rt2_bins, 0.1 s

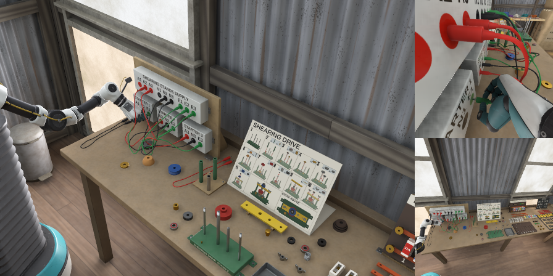R 540 -593 75, 51 -27 -82, -52 -85 -4, 2, tips 17 34 107, 18 56 108, 7 45 62, -10 43 56, -22 42 51. Base. Camera -1045 -1499 1271, 76 28 -59, 34 -94 0

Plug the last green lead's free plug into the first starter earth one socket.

0 129 128 128 128 128 128 255 129 133 125 130 124 125 128 128 129 128 128 129 128 128 128 128 128 128
